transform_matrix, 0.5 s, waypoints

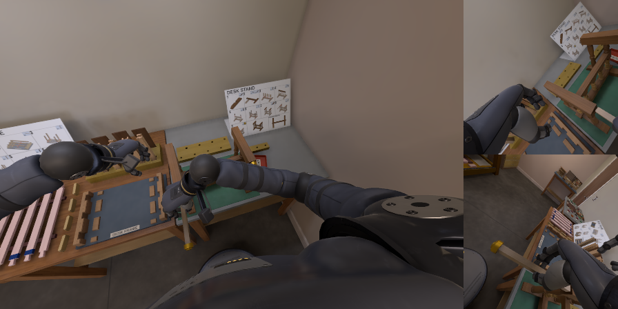R 321 78 261, 0 -2 -100, 4 100 -2, 10, tips 15 34 125, 24 58 126, 6 59 125, -10 43 56, -22 42 51. L 474 167 349, 2 -1 -100, -94 35 -2, 38, tips 15 -20 124, 24 -73 125, 7 -73 125, -10 -40 66, -21 -39 59. Base. Head -18 55. Camera 119 -22 809, 55 -17 -82, -30 -95 0
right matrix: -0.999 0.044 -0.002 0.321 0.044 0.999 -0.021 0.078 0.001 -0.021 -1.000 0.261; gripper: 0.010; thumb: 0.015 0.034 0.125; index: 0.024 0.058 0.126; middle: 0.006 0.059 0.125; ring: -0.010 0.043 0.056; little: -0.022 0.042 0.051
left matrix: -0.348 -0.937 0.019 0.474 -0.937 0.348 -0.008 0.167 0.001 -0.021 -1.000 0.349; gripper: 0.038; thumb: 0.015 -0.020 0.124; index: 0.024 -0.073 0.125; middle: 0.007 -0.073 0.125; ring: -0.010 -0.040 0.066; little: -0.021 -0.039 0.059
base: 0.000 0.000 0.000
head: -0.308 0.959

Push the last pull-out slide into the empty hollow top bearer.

right matrix: -0.945 0.240 -0.224 0.316 0.249 0.968 -0.014 0.097 0.213 -0.069 -0.975 0.280; gripper: 0.000; thumb: 0.014 0.043 0.122; index: 0.023 0.055 0.124; middle: 0.006 0.054 0.123; ring: -0.011 0.043 0.056
left thumb: 0.015 -0.021 0.124; index: 0.024 -0.074 0.126; ring: -0.010 -0.041 0.066; little: -0.022 -0.039 0.059
head: -0.306 0.960
